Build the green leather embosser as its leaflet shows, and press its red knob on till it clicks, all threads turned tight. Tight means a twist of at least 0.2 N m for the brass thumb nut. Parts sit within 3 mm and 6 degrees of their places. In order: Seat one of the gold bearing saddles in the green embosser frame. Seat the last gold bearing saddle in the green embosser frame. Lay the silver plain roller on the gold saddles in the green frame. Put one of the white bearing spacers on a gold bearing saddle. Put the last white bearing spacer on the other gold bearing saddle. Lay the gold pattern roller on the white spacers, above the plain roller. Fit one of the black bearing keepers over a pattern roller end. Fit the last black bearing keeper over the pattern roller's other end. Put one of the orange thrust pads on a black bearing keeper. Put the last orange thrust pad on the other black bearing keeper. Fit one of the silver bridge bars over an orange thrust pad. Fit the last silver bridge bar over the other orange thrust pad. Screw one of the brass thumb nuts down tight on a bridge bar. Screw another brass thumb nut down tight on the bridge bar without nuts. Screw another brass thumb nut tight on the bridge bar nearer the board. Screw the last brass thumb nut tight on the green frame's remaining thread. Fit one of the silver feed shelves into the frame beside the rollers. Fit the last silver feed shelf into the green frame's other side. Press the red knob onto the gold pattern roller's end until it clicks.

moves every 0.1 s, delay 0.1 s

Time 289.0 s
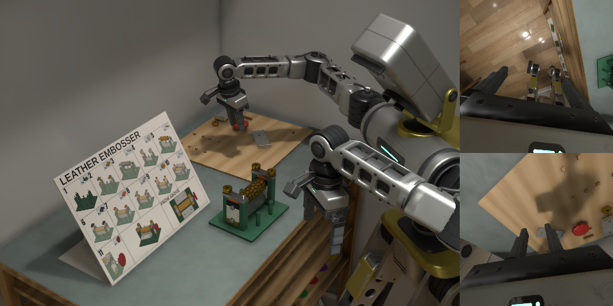C532 R505738682517597516428501570034e567689683 L548703496500600500468500595110e599660446

R479509554505452499500
R477510556505454499500
R476511558506456500500
R477511554505461501500
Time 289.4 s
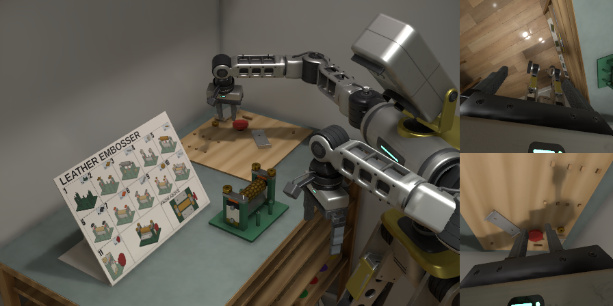C532 R496742706503596529400501507034e566689683 L548703496500600500468500595110e599660446

R480512547504470501500
R484512534503481501500
R490513519502491501500
R494512508
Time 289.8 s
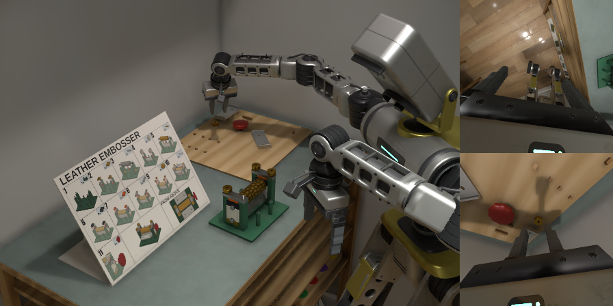C532 R489747724491594532405501470034e561691680 L548703496500600500468500595110e599660446

R497509502
R499506499
hold
hold
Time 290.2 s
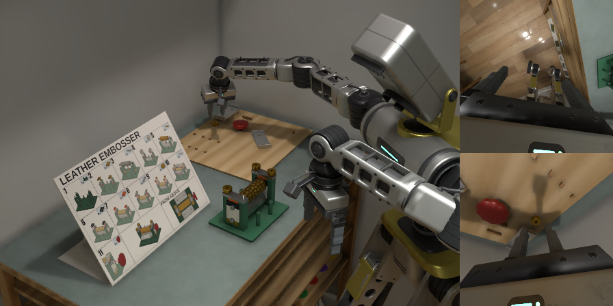C532 R488751725490594532405500469034e560691680 L548703496500600500468500595110e599660446

hold
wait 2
R499512505
R498523509500500501500
R497525508
